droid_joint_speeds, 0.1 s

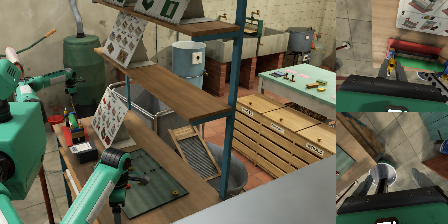R joints 72 53 -53 116 -90 115 -120, 506 -278 1186, 0 0 -100, 0 -100 0, 110. L joints 96 118 -99 59 89 -86 -36, 78 940 1048, 0 0 -100, 38 -93 0, 21. Torso joints 746. Base. Camera 621 -1097 1957, 5 90 -44, 100 -5 0

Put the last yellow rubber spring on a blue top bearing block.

[0.00, 0.00, 0.00, 0.00, 0.00, 0.00, 0.00, 0.00, 0.03, 0.01, -0.07, -0.01, 0.01, 0.05, -0.02, 1.00, 0.000, 0.000, 0.000, 0.00]
